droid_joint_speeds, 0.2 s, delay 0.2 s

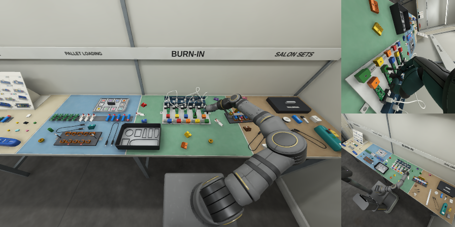R joints 67 63 67 84 -13 49 -117, 567 -99 110, 50 -1 -87, 1 100 0, 2, tips 15 28 90, 15 47 91, 6 38 52. Torso joints 547. Base. Head 0 48. Camera 18 158 698, 67 0 -74, 0 -100 0

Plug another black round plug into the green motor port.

[-0.03, 0.11, -0.06, -0.04, -0.03, -0.06, -0.07, 1.00, 0.000, 0.000, 0.000, 0.000, 0.000, 0.000, 0.000, 0.000, 0.000, 0.000, 0.000, 0.000, 0.00, 0.00, 0.00]
